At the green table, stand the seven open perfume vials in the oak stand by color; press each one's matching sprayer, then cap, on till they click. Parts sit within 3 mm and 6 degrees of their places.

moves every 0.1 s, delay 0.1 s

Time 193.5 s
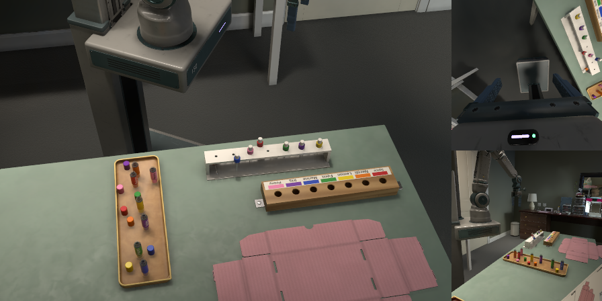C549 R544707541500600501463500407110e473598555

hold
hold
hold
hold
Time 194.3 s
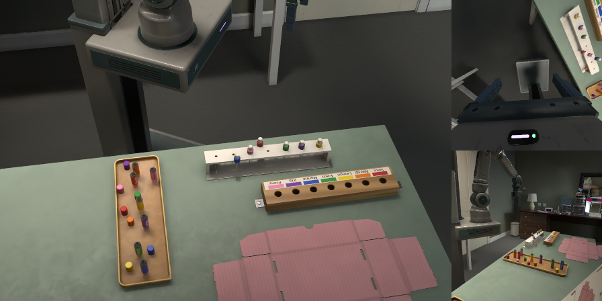C549 R538706537500600501458501409070e469597556

R458499466500511500460
R456500463500513500460
R455500463500513500487
R455500463500513501500
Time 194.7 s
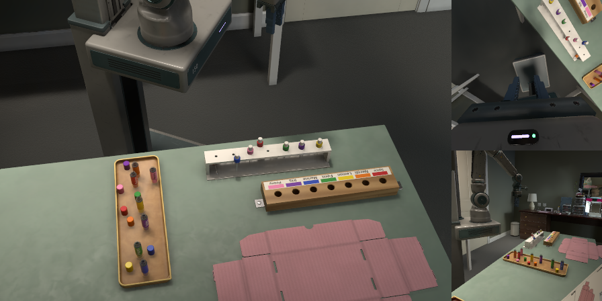C549 R523706524501600501444501417028e459596558

R454500462500513501500
R455500462499514501500
R455500462499514501500
R455500462499513501500
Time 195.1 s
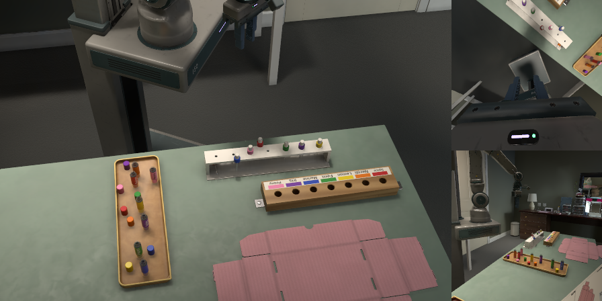C549 R505706509500600501430501429028e453597559

R455500462500513500500
R455500462500513500500
R455500462500514501500
R456500462499514501500
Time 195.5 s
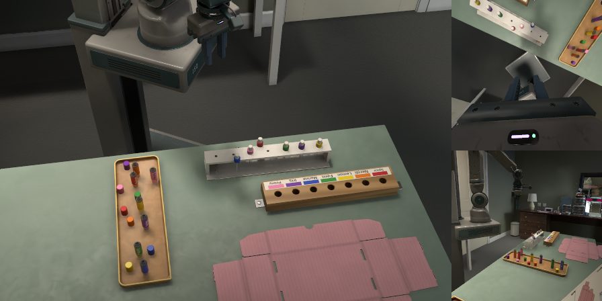C549 R484706492500600501416501445028e453597558

R456500462499513501500
R455500462500513500500
R455500462500513501500
R456500462500513501500
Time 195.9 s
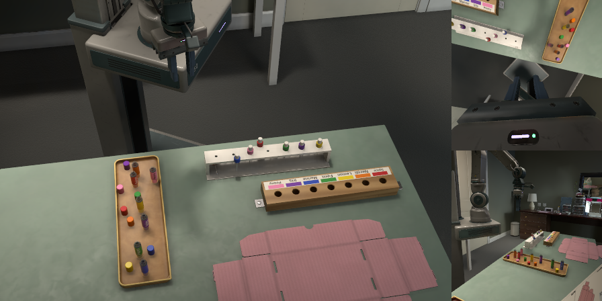C549 R468706479501600501409501459028e458597550

R456502462499513500500
R457510464500513500500
R460520466500512500500
R468534472500509501500
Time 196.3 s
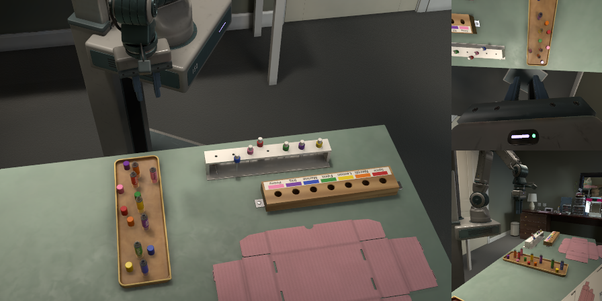C549 R449711463501600501403501478028e465600535

R475544477499507501500
R482552484499505500500
R488555489499504500500
R492557493
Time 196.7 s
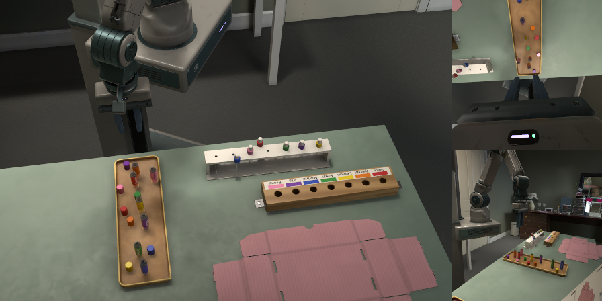C549 R443729457500600500401500484028e469609514

R496556496500502500500
R498548498
R499536499
R500519500
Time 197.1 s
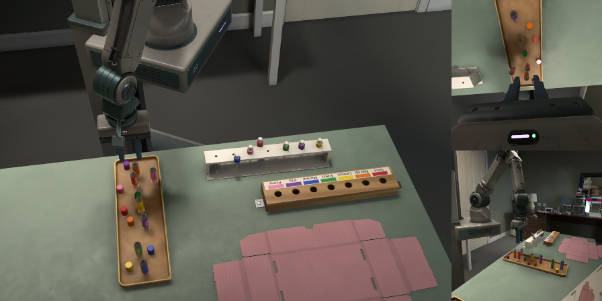C549 R441749456500600501401500486028e467618500

R501507500
hold
hold
hold
R499506500
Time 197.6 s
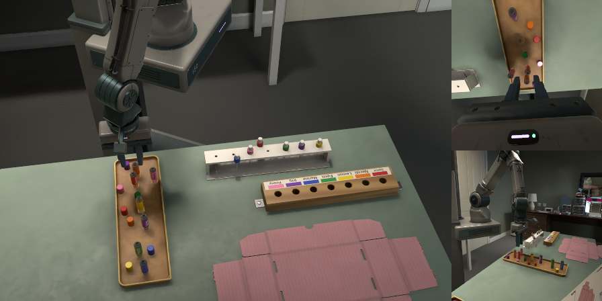C549 R441751456500600500401500486028e467619498

R499513499499500500500
R499518498
R500518498
R500521500
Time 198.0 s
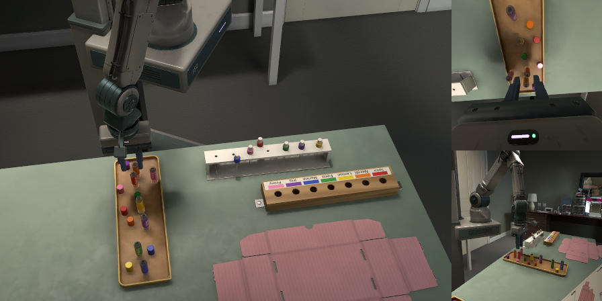C549 R441757455500600500401500486028e465622494

R500523500
R500519500
R500513499
hold
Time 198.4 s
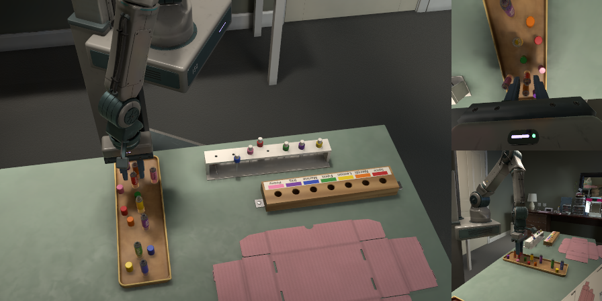C549 R441764455500600500401500486028e463627489

R500502500
hold
R500500500500500500481
R500500500
